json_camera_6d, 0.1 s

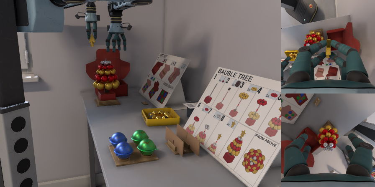R -129 -241 1319, 0 97 25, -43 23 -88, 100, tips 19 -58 131, 19 58 131, -19 58 131, -19 -58 131. L -284 -332 1430, -1 97 24, -12 -24 96, 5, tips 19 12 130, 19 -9 130, -19 -11 130, -19 10 130. Base. Camera 1168, 0 -97 -25
{"right": {"position": [-0.129, -0.241, 1.319], "rotation": [0.905, 0.112, -0.411, -0.426, 0.229, -0.875], "gripper": 0.100, "thumb": [0.019, -0.058, 0.131], "index": [0.019, 0.058, 0.131], "middle": [-0.019, 0.058, 0.131], "ring": [-0.019, -0.058, 0.131]}, "left": {"position": [-0.284, -0.332, 1.430], "rotation": [-0.993, 0.020, -0.117, -0.118, -0.243, 0.963], "gripper": 0.005, "thumb": [0.019, 0.012, 0.130], "index": [0.019, -0.009, 0.130], "middle": [-0.019, -0.011, 0.130], "ring": [-0.019, 0.010, 0.130]}, "base": [0.000, 0.000, 0.000]}

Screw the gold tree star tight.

{"right": {"position": [-0.067, -0.254, 1.285], "rotation": [0.904, 0.108, -0.413, -0.427, 0.223, -0.877], "gripper": 0.100, "thumb": [0.019, -0.058, 0.131], "index": [0.019, 0.058, 0.131], "middle": [-0.019, 0.058, 0.131], "ring": [-0.019, -0.057, 0.131]}, "left": {"position": [-0.237, -0.319, 1.381], "rotation": [-0.941, 0.079, -0.329, -0.339, -0.230, 0.912], "gripper": 0.000, "thumb": [0.019, -0.011, 0.118], "index": [0.019, 0.028, 0.101], "middle": [-0.019, 0.029, 0.098], "ring": [-0.019, -0.029, 0.099]}, "base": [0.000, 0.000, 0.000]}
